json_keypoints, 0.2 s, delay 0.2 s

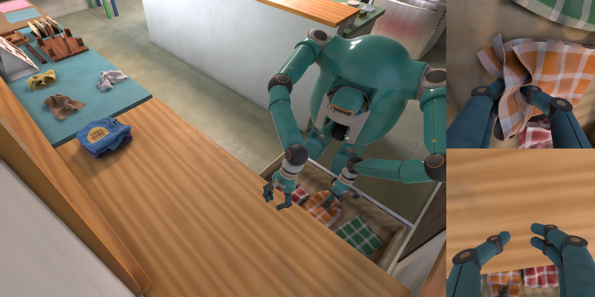R 612 -9 889, 25 -4 -97, -20 -98 -1, 29, tips 0 -24 146, 12 23 147, -12 22 147. L 341 140 684, 32 -5 -94, 93 -15 33, 0, tips 0 6 146, 12 -6 148, -12 -6 148. Base. Camera 1125 181 1761, -51 -44 -74, -65 76 0
{"right": {"points": [582.5, -4.2, 1004.9, 617.0, 15.2, 889.0, 607.1, -33.1, 888.4], "thumb": [0.0, -23.9, 145.7], "index": [11.5, 22.9, 146.7], "middle": [-11.5, 22.1, 146.9]}, "left": {"points": [301.8, 147.0, 797.9, 349.9, 138.9, 687.8, 331.2, 141.9, 681.2], "thumb": [0.0, 6.3, 145.8], "index": [11.5, -6.3, 147.7], "middle": [-11.5, -6.2, 147.6]}, "base": [0.0, 0.0, 0.000]}

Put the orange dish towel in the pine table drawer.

{"right": {"points": [582.7, -4.3, 1004.8, 617.3, 15.3, 888.9, 607.3, -33.2, 888.3], "thumb": [0.0, -24.0, 145.7], "index": [11.5, 22.3, 146.7], "middle": [-11.5, 22.4, 146.9]}, "left": {"points": [308.8, 145.8, 797.4, 360.8, 136.9, 688.6, 333.0, 141.4, 679.0], "thumb": [0.0, 14.7, 145.5], "index": [11.5, -13.1, 146.4], "middle": [-11.5, -13.3, 146.2]}, "base": [0.0, -0.1, 0.000]}
